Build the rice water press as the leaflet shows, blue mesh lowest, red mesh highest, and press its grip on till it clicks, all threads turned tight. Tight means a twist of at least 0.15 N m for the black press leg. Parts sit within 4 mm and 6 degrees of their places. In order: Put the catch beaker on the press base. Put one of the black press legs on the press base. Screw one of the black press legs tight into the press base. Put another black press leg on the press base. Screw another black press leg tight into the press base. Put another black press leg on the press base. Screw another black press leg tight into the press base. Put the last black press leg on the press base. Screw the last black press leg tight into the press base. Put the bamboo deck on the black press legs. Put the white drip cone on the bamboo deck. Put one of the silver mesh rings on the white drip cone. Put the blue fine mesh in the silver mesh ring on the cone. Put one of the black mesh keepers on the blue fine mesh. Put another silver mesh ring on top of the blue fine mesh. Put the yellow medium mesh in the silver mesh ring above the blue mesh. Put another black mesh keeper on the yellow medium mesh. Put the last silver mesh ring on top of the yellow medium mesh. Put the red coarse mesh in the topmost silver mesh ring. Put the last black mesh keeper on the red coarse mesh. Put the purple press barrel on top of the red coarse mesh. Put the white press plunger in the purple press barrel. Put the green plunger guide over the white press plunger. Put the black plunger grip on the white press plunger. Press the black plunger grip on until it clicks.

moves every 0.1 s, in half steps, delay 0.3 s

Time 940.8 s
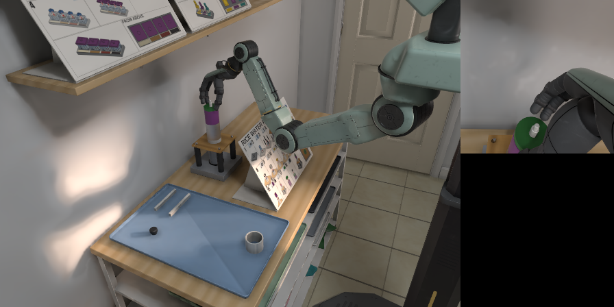C532 R474640571475595484441498580060t520515649i531594650m508595650r487551568e547654518

R500492500r500500504
R500500500
Rr500500501
R497500497i499498500m500498500
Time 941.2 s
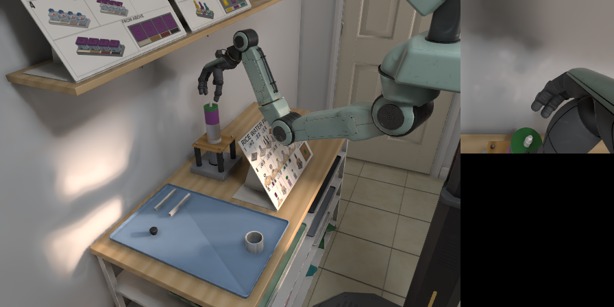C532 R474631571475595484441498580068t519512649i531599650m508599650r487548577e545648521

R481504479504500504500t500504500i499495500m500495500
R461508460509498506500t500508500i500495500m500494500
R450516437510498507500t500509500i500495500m500494500
R445522422510500507500t500504500i500495500m500494500
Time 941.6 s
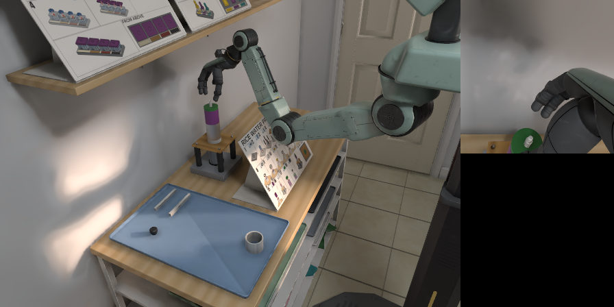C532 R473631571474595484441497580066t520513649i531598650m508598650r487548579e544648521

R448530416510500504500t500503500i500495500
R451534416509500503500t500508498i500495499m500495498r500500499
R454540416506500503500t499500500i500498500m500499500r500500501
R459542416t499500500
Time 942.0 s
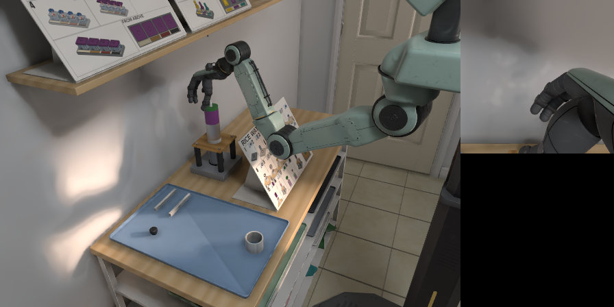C532 R462635556469595491440488579051t520521649i531591650m508591650r487548579e540655510

R461544417501502501500r500500501
R461548417
R462550416
R465552418501500499500
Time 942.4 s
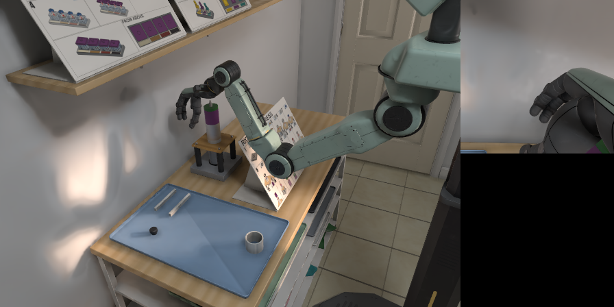C532 R453644538468595495441484579046t519523649i531589650m508589650r487548580e537664495

R465554421500500497500
R465556421497500497500
R466556423497500497500
R468560424497500497500
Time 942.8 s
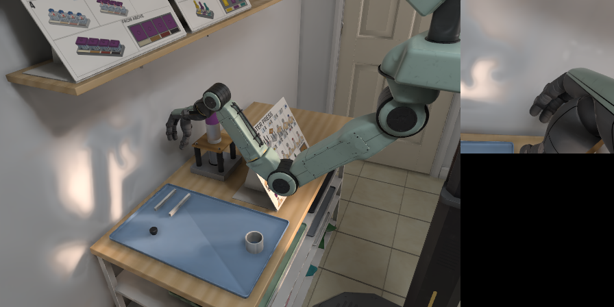C532 R444656519468595496441484579046t519523649i531589650m508589650r487548580e537671481

R466562425497500497500
R468564427496500496500
R468564430493500496500
R468568430493500496500
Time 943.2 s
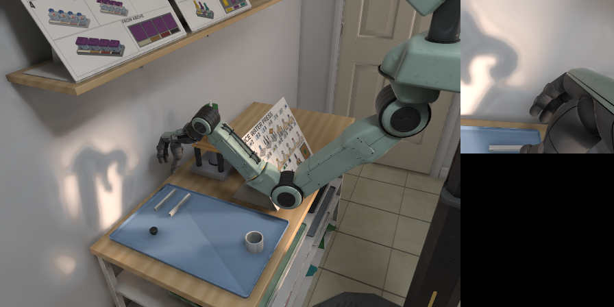C532 R437669502471595494441487580046t519523649i531589650m508589650r487548580e538676470

R468570433494500494500
R468572435494500494500
R470572442493498496500
R474572449493498496500
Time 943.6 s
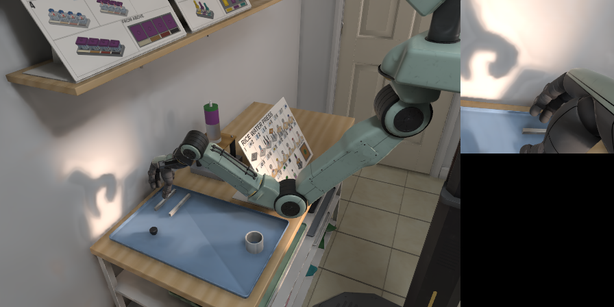C532 R430684486474596490441492580046t519523649i531589650m508589650r487548580e538678462

R480560463494500497500
R486544478497500497500
R494522489
R500506497
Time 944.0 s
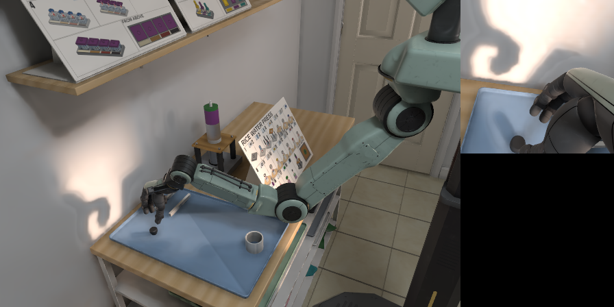C532 R424700473479597486440499580046t519523649i531589650m508589650r487548580e538678457

R501500501499500501500
hold
R500502503t500503500i500497500m500497500
R500520503t500506500i500494500m500494500
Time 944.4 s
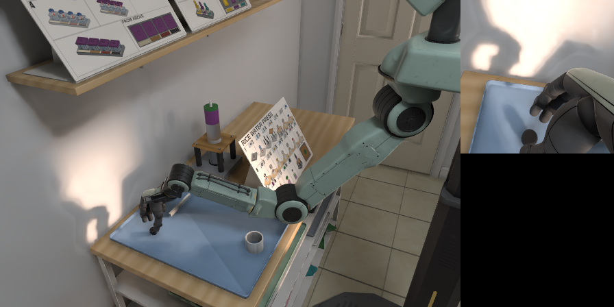C532 R423704471480597485440500580046t519523649i531589650m508589650r487548580e537677455

R501538501i500494500
R501538501t500505500i500494500m500494500
R500528500t500505500i500494500m500494500
R500514500t500505500i500494500m500494500
